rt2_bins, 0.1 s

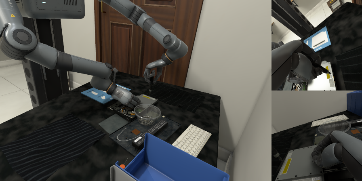R 470 158 533, 25 74 -63, 95 -32 1, 0, tips 17 43 122, 24 54 125, 6 44 71, -13 41 63. L 482 276 621, -1 -5 -100, 95 30 -3, 8, tips 16 -34 123, 25 -58 124, 6 -59 124, -14 -43 56. Base. Camera 883 -468 960, -50 74 -44, 81 59 7

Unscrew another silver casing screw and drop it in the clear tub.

0 128 128 128 128 128 128 255 128 128 128 128 128 128 128 128 128 128 128 128 128 128 128 128 128 149 255 128 128 128 128 128 128 128 128 128 128 128 128 128 128 128
